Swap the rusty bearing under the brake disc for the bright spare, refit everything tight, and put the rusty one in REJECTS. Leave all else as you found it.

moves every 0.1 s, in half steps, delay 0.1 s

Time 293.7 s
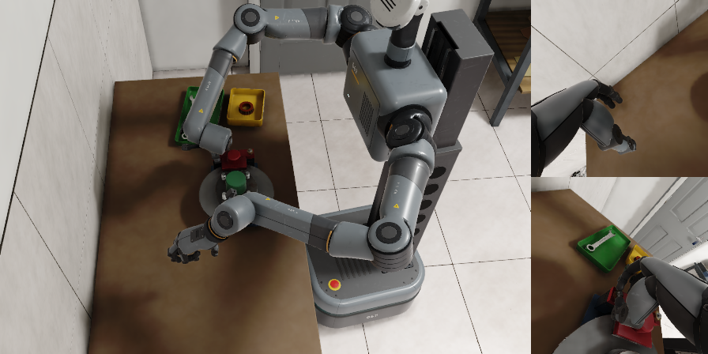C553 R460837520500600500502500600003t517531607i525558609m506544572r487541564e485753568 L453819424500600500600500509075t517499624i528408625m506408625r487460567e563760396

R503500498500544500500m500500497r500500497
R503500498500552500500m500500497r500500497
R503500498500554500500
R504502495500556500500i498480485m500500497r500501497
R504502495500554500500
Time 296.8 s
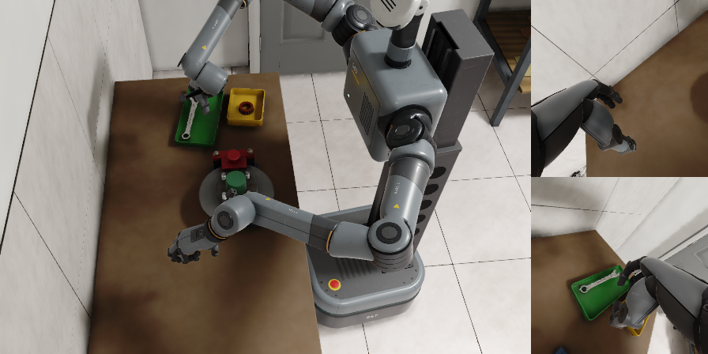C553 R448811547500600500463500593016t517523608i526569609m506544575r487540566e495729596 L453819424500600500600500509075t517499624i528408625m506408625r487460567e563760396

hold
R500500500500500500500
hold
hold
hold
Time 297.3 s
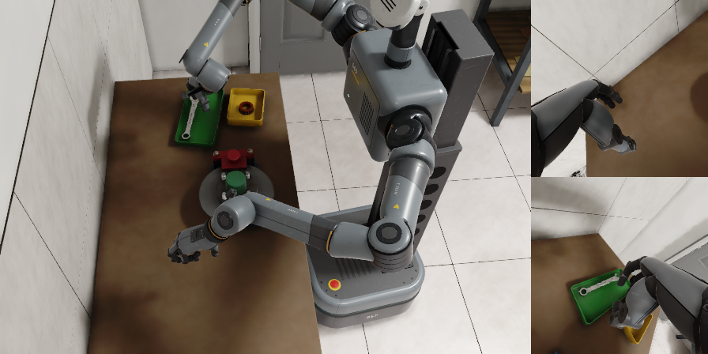C553 R447811549500600500457499590016t517523608i526569609m506544575r487540566e496729598 L453819424500600500600500509075t517499624i528408625m506408625r487460567e563760396

hold
hold
hold
hold
hold
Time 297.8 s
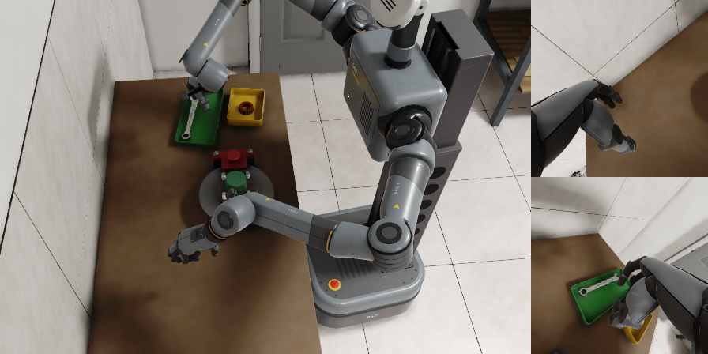C553 R447811549500600500457500590016t517523608i526569609m506544575r487540566e496729598 L453819424500600500600500509075t517499624i528408625m506408625r487460567e563760396

done
